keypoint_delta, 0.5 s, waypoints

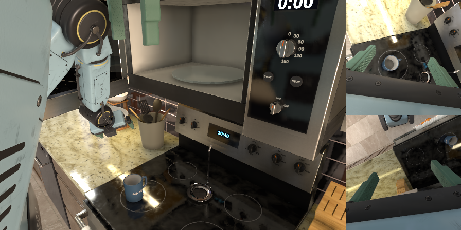R -61 20 359, 0 100 0, -53 0 85, 110. L -221 388 770, 5 68 73, 96 -24 15, 110. Camera 749, -1 39 92, 100 2 0

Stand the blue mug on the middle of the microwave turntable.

R500500500 L477604491555496449555481546
